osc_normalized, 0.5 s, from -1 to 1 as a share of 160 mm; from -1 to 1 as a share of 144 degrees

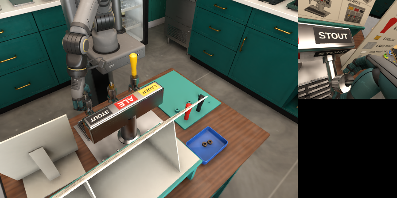R 418 -293 204, -17 27 -95, 52 -79 -32, 45, tips 12 10 105, 20 68 105, 5 68 105. Base. Camera 968 -458 747, -54 46 -71, 63 77 2

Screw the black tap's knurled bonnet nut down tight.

[-0.002, 0.012, 0.000, -0.002, -0.002, 0.417, -0.12, 0.000, 0.000, 0.000, 0.000, 0.000, 0.000, 0.000, 0.000, 0.000, 0.000, 0.000, 0.000]
